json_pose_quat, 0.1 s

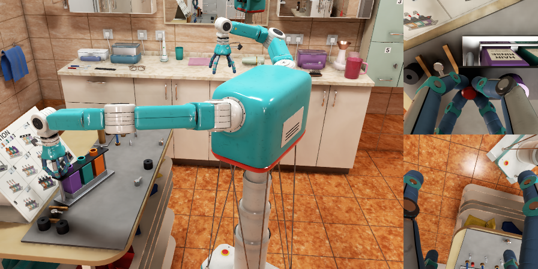R 390 -299 320, 0 0 -100, 0 100 0, 126, tips 0 -73 123, 72 0 123, 0 72 123, -72 0 123. L 492 619 142, -2 0 -100, 80 -60 -1, 11, tips 0 11 123, 13 0 123, 0 -13 123, -12 0 123. Base. Camera -556 1188 868, 52 -72 -47, -81 -59 0
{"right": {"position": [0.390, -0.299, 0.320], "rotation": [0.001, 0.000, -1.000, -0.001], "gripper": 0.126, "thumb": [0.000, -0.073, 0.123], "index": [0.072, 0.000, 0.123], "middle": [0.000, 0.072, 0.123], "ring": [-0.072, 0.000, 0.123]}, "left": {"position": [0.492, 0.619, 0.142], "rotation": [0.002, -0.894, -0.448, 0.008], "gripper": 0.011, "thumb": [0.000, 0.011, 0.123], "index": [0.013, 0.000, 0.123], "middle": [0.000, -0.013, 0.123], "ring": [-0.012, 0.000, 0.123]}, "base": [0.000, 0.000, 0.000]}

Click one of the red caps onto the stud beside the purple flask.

{"left": {"position": [0.493, 0.619, 0.144], "rotation": [0.002, -0.894, -0.448, 0.007], "gripper": 0.013, "thumb": [0.000, 0.013, 0.123], "index": [0.015, 0.000, 0.123], "middle": [0.000, -0.015, 0.123], "ring": [-0.014, 0.000, 0.123]}}
